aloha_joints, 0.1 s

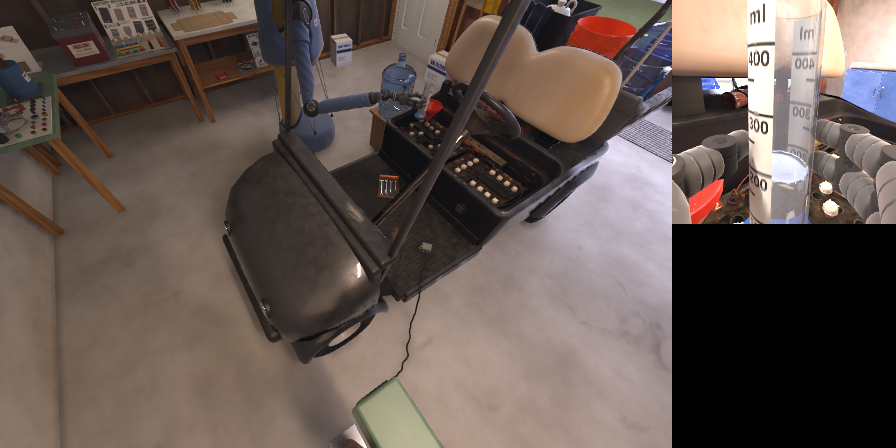R joints 15 41 -20 99 14 -24 128, 975 -477 768, 100 -9 -2, -9 -100 3, 50, tips 0 -39 176, 15 33 178, -15 34 178. Torso joints 515. Base. Camera 686 -2346 1822, -10 58 -81, 99 17 0
[0.267, 0.723, -0.351, 1.731, 0.248, -0.424, 2.227, 0.33, 0.000, -0.039, 0.176, 0.015, 0.033, 0.178, -0.015, 0.034, 0.178, 0.515, 0.000, 0.000, 0.000]

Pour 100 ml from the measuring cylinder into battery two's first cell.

[0.317, 0.720, -0.412, 1.711, 0.238, -0.477, 2.119, 0.23, 0.000, -0.012, 0.168, 0.015, 0.010, 0.171, -0.015, 0.010, 0.171, 0.515, 0.000, 0.000, 0.000]
